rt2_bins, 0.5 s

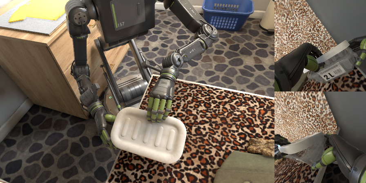R 542 -238 44, 65 70 -30, 76 -63 17, 96, tips 15 -9 124, 21 118 117, 4 93 126, -12 100 122, -28 99 105. L 571 -128 122, 46 -48 -74, -52 53 -67, 22, tips 15 -30 124, 21 -67 125, 4 -68 125, -12 -68 121, -28 -65 109. Camera 881 -280 676, -61 21 -77, 42 90 -9

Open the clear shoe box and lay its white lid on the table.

0 128 128 128 128 128 128 29 128 128 128 128 128 128 128 128 128 128 128 128 128 128 128 133 124 131 85 86 133 255 128 128 128 128 130 127 128 131 127 128 129 128 128 130 128
